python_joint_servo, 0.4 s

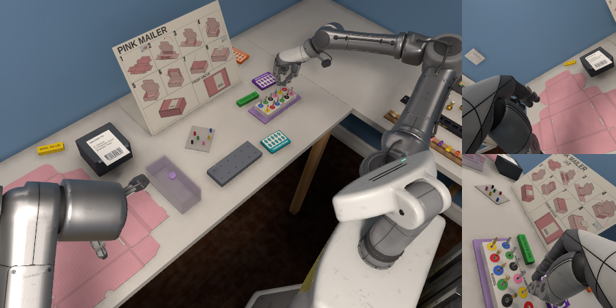R joints 70 110 -82 104 128 -39 -35, 530 -580 76, 6 3 -100, 87 48 7, 0, tips 17 41 134, 18 59 136, 7 48 73, -11 45 65. L joints 98 88 -55 109 -86 91 -134, 509 281 335, 0 0 -100, -100 0 0, 104, tips 9 10 133, 25 -112 135, 6 -113 135, -11 -113 131. Torso joints 518. Camera 143 417 977, 30 -54 -78, -82 -56 7
right.servo_j([1.230, 1.919, -1.437, 1.813, 2.229, -0.676, -0.604])
right.gripper.move(0.000)
right.move_thumb(0.017, 0.041, 0.134)
right.move_index(0.018, 0.059, 0.136)
right.move_middle(0.007, 0.048, 0.073)
right.move_ring(-0.011, 0.045, 0.065)
left.servo_j([1.709, 1.537, -0.962, 1.899, -1.502, 1.585, -2.341])
left.gripper.move(0.104)
left.move_thumb(0.009, 0.010, 0.133)
left.move_index(0.025, -0.112, 0.135)
left.move_middle(0.006, -0.113, 0.135)
left.move_ring(-0.011, -0.113, 0.131)
torso.move(0.518)

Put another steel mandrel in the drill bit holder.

right.servo_j([1.204, 1.904, -1.452, 1.813, 2.234, -0.636, -0.625])
right.gripper.move(0.001)
right.move_middle(0.007, 0.048, 0.072)
